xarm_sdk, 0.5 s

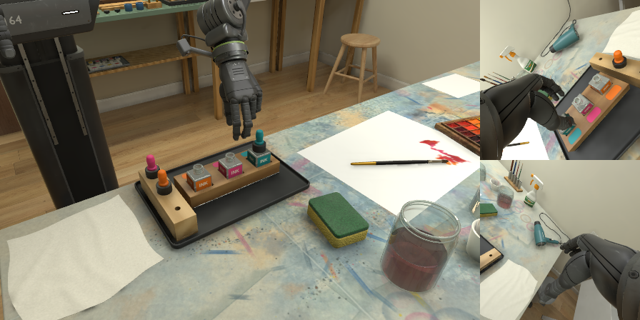R 570 -140 347, 0 0 -100, 100 0 0, 81, tips 13 -10 103, 18 89 104, 3 90 105, -11 90 102, -24 88 86. L 560 177 124, 0 0 -100, -95 32 0, 41, tips 13 -12 104, 20 -66 105, 5 -66 105, -8 -34 55, -18 -33 50. Base. Camera 1001 -169 442, -64 52 -57, 63 77 -1
right.set_servo_cartesian([570.1, -140.2, 347.2, -179.9, 0.1, 90.0])
right.set_gripper_position(850)
right.move_thumb(12.5, -10.4, 103.3)
right.move_index(17.8, 89.0, 104.3)
right.move_middle(3.3, 89.6, 105.3)
right.move_ring(-10.6, 89.9, 102.2)
right.move_little(-23.7, 87.8, 85.8)
left.set_servo_cartesian([560.4, 177.3, 124.4, 179.8, 0.1, -108.7])
left.set_gripper_position(437)
left.move_thumb(13.1, -12.4, 104.2)
left.move_index(20.4, -66.4, 105.1)
left.move_middle(4.6, -66.3, 104.6)
left.move_ring(-8.4, -33.6, 55.2)
left.move_little(-18.0, -32.5, 49.6)
base.move(0.0, 0.0, 0.0)

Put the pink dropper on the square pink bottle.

right.set_servo_cartesian([570.1, -141.0, 347.1, -179.9, 0.0, 90.0])
left.set_servo_cartesian([503.6, 44.4, 117.7, 179.7, 0.3, -103.9])
left.set_gripper_position(435)
left.move_thumb(13.0, -12.4, 104.2)
left.move_index(20.4, -66.5, 105.0)
left.move_middle(4.6, -66.4, 104.5)
left.move_ring(-8.6, -33.6, 54.9)
left.move_little(-17.8, -32.5, 49.8)
